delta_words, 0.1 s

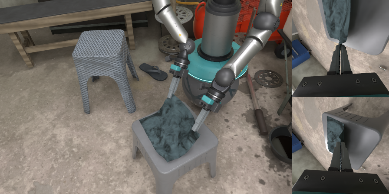R 56 754 701, -35 78 -52, 72 58 39, 2. L 143 762 522, -48 76 -45, 67 64 37, 2. Camera 1158, -6 73 68, 100 8 0

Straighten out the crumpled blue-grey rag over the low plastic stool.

R right 28 down 28 away 16 tipaway 1 tipright 1 close 2 L right 27 down 27 away 15 tipaway 1 tipright 1 open 1
